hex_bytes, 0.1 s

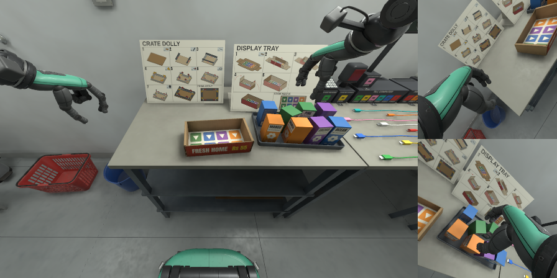R 301 206 401, 0 100 0, 1 0 100, 64, tips 15 8 125, 24 86 126, 6 87 125, -10 40 67, -21 39 59. L -340 250 332, 0 100 0, -44 0 -90, 42, tips 15 -19 124, 24 -75 125, 7 -75 125, -10 -40 66, -21 -39 59. Base. Head 0 38. Camera 438, 0 74 68, 100 0 0

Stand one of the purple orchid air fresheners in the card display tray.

80080080080080080055580080080080080080080080080080080080080080080080080080080080080090A80080080080080080080080080080080080080080080084D7CE801800800
